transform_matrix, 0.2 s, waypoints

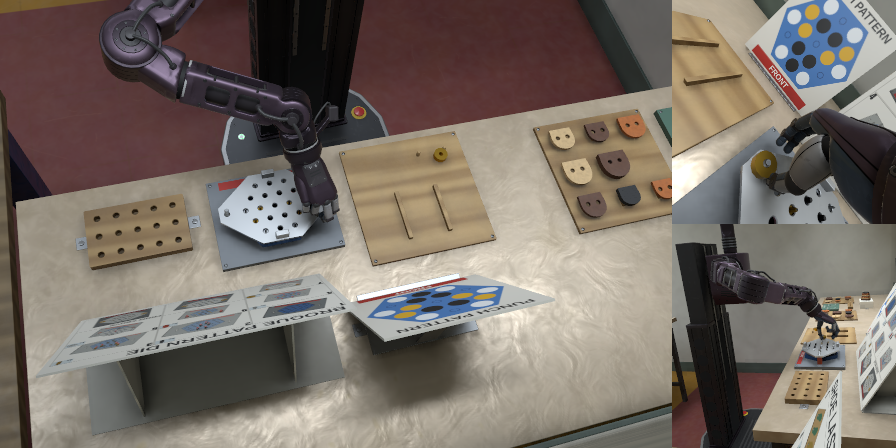R 480 -146 861, -1 0 -100, 97 23 -1, 32, tips 10 16 104, 20 61 105, 5 60 105, -8 34 55, -18 33 50. Base. Camera 965 -361 1908, -38 20 -90, 29 95 9
matrix: -0.225 0.974 -0.005 0.480 0.974 0.225 -0.002 -0.146 -0.001 -0.006 -1.000 0.861; gripper: 0.032; thumb: 0.010 0.016 0.104; index: 0.020 0.061 0.105; middle: 0.005 0.060 0.105; ring: -0.008 0.034 0.055; little: -0.018 0.033 0.050
base: 0.000 0.000 0.000

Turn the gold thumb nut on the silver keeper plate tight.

matrix: -0.225 0.974 -0.002 0.476 0.974 0.225 0.000 -0.122 0.000 -0.002 -1.000 0.862; thumb: 0.013 0.017 0.104; index: 0.020 0.062 0.105; middle: 0.005 0.062 0.105; ring: -0.009 0.034 0.054
